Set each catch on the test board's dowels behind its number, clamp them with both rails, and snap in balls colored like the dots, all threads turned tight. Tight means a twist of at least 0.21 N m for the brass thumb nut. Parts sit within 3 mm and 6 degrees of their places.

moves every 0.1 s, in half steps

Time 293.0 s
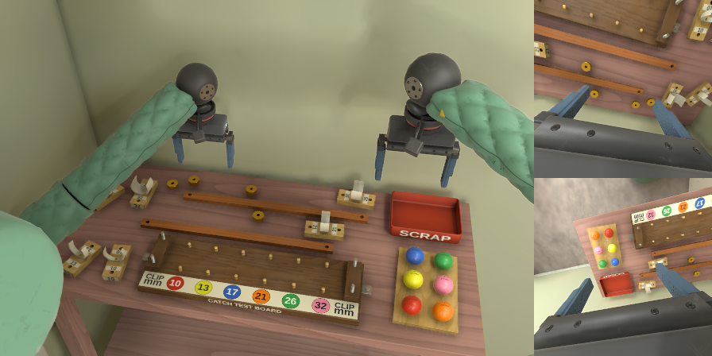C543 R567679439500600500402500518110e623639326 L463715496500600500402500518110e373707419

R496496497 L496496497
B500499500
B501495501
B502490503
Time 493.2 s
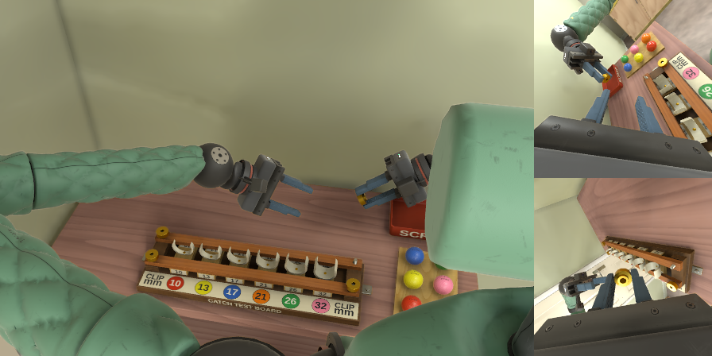C543 R550714463413550495550584477028e689720382 L519706453585552505455579458046e379632377

R483454457496500569500e448602409 L540492500429464470500e502636490
R473462469497500566500 L538492504422462469500e507638488
R470476479496500555500 L538490504420464468500e515628490
R477484489496500542500 L538494501420470468500e521624492
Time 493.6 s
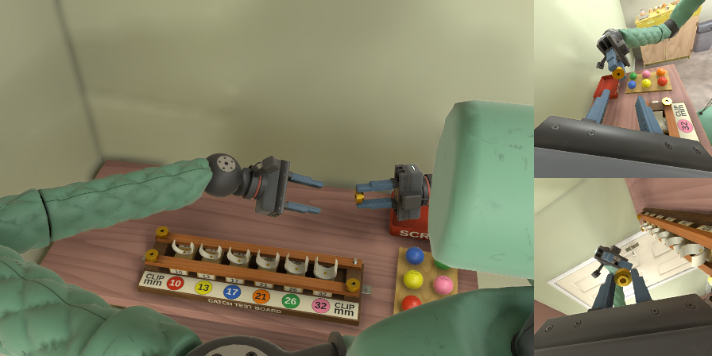C543 R545705455400500494502597475028e677740365 L528704454594534506489544411046e380657374

R487492495497500526500 L538494501424476468500e525614492
R494496496498500514500 L538494501425480470500e529610490
R501496497 L533494499437486476500e531598491
L529494499450490480500e528580493
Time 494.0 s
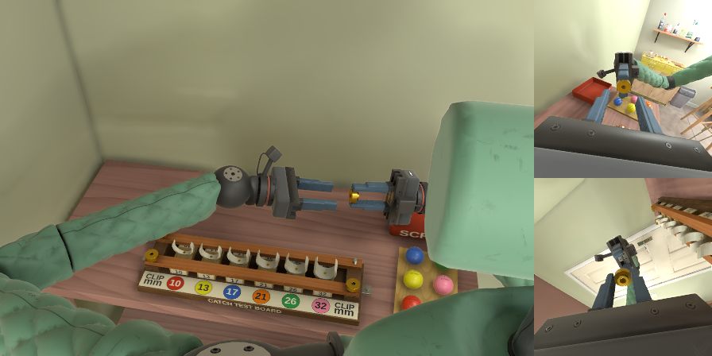C543 R543704455401488494490596474028e670746361 L535704455598518506507492401046e384678371

L523496497467494487500e524556499
L514498497481496494500e519538502
L508498498e514528502
L505496497499500498500e515524504
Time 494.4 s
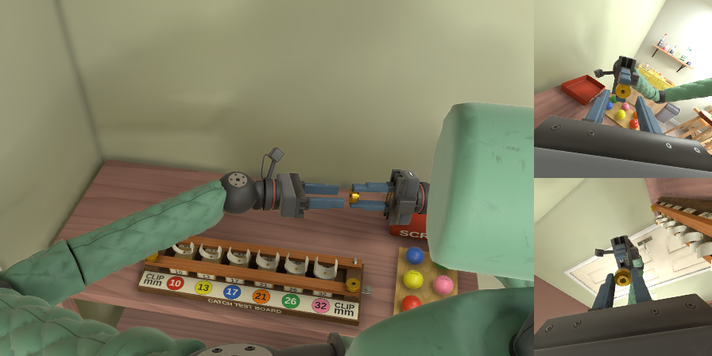C543 R543704455401488494490596474028e670746361 L538703455599513507510475404046e387686370

L505496497e513520503
Le512520501
hold
hold
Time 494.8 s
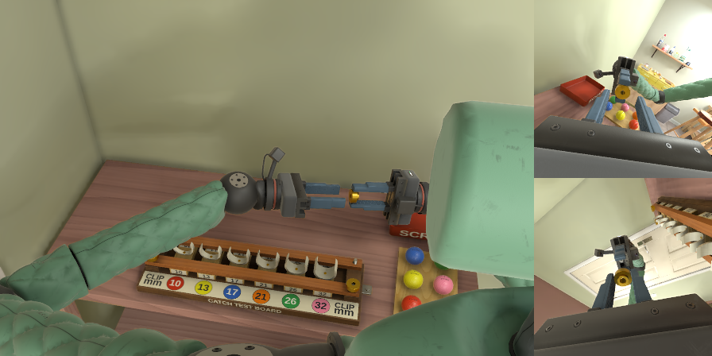C543 R543704455401488494490596474028e670746361 L538703454599512506509475404046e388688369

hold
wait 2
L499498498
hold
hold
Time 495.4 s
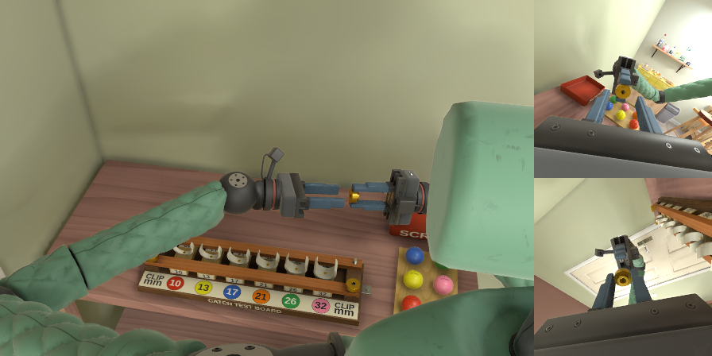C543 R543704455401488494490596474028e670746361 L538703455599512506509475404046e388688369

hold
L508498498
L513498500
L521500501
L527500500
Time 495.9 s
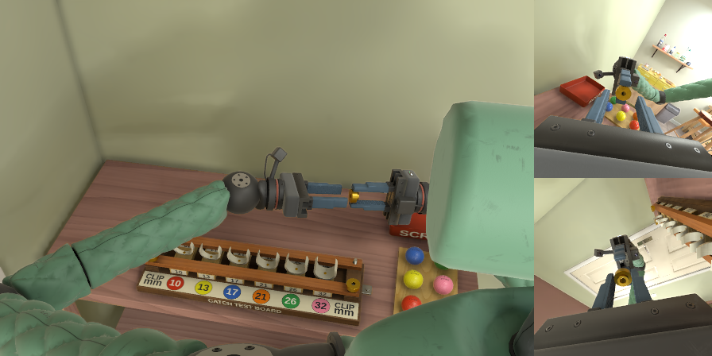C543 R543704455401488494490596474028e670746361 L540704455599512506509475404046e389689370

L530500498
L529500499
L520500499500500500500
L511498499
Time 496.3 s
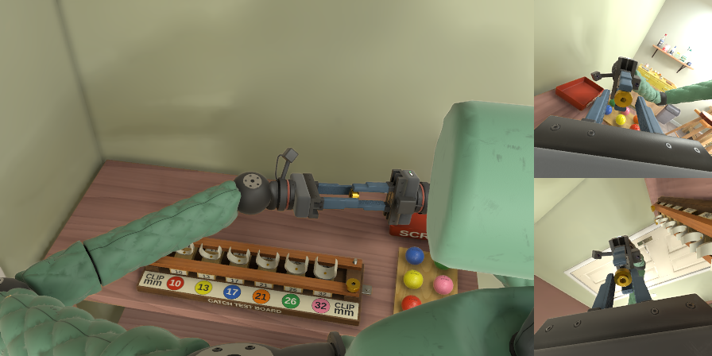C543 R543704455401488494490596474028e670746361 L545704455599512506509475404046e392690373

L506498499
hold
hold
L503496496500500500474
